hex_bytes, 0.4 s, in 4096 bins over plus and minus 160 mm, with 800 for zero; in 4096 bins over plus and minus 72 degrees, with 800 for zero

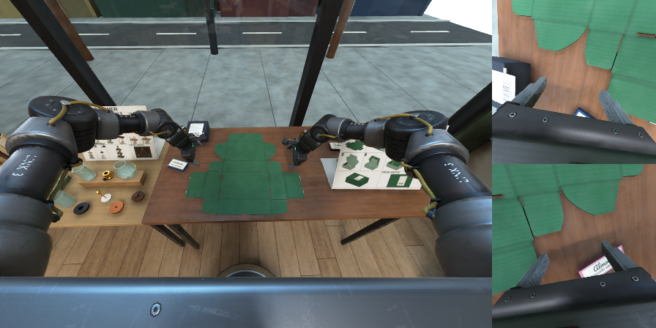R 231 649 552, -17 93 33, 0 -34 94, 100. L -242 627 551, 17 93 32, -1 33 -94, 100. Base. Head 0 52. Camera 696, 0 79 62, 100 0 0

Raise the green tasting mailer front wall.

7DC7C28BB8008008001857AB8789768027FC7F8174800800800800800
